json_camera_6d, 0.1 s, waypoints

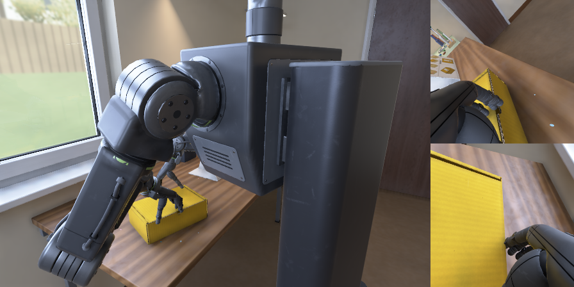R -178 184 995, 31 90 30, -95 31 6, 79, tips 13 -7 104, 19 85 105, 3 86 105, -11 86 102, -24 85 87. L -151 236 825, 3 96 28, -68 23 -70, 81, tips 13 7 104, 18 -86 105, 6 -88 105, -10 -86 102, -23 -85 87. Base. Camera 552, -1 -96 -29
{"right": {"position": [-0.178, 0.184, 0.995], "rotation": [0.034, 0.304, -0.952, -0.949, 0.308, 0.064], "gripper": 0.079, "thumb": [0.013, -0.007, 0.104], "index": [0.019, 0.085, 0.105], "middle": [0.003, 0.086, 0.105], "ring": [-0.011, 0.086, 0.102], "little": [-0.024, 0.085, 0.087]}, "left": {"position": [-0.151, 0.236, 0.825], "rotation": [0.735, 0.172, -0.656, -0.677, 0.227, -0.700], "gripper": 0.081, "thumb": [0.013, 0.007, 0.104], "index": [0.018, -0.086, 0.105], "middle": [0.006, -0.088, 0.105], "ring": [-0.010, -0.086, 0.102], "little": [-0.023, -0.085, 0.087]}, "base": [0.000, 0.000, 0.000]}

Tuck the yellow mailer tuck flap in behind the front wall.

{"right": {"position": [-0.182, 0.168, 0.993], "rotation": [0.064, 0.290, -0.955, -0.943, 0.332, 0.038], "gripper": 0.062, "thumb": [0.013, -0.006, 0.105], "index": [0.025, 0.065, 0.108], "middle": [0.003, 0.085, 0.105], "ring": [-0.011, 0.086, 0.102], "little": [-0.024, 0.085, 0.088]}, "left": {"position": [-0.152, 0.222, 0.817], "rotation": [0.760, 0.178, -0.625, -0.650, 0.232, -0.724], "gripper": 0.081, "thumb": [0.013, 0.006, 0.104], "index": [0.017, -0.085, 0.105], "middle": [-0.013, -0.090, 0.102], "ring": [-0.010, -0.086, 0.102], "little": [-0.023, -0.085, 0.088]}, "base": [0.000, 0.000, 0.000]}
